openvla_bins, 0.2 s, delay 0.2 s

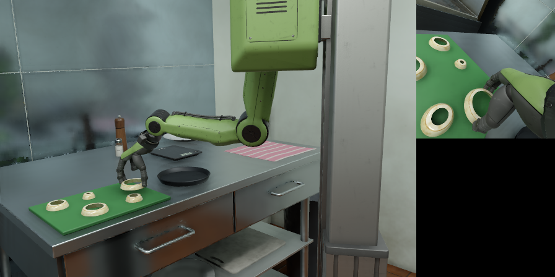R -241 138 1213, 3 98 20, -87 -7 49, 73, tips 15 3 125, 24 91 126, 6 91 125, -10 41 59. Base. Camera 411, -3 -98 -20

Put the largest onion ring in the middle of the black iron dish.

151 120 149 129 152 133 154 128 128 128 128 128 128 128 128 128 128 128 128 128 128 128
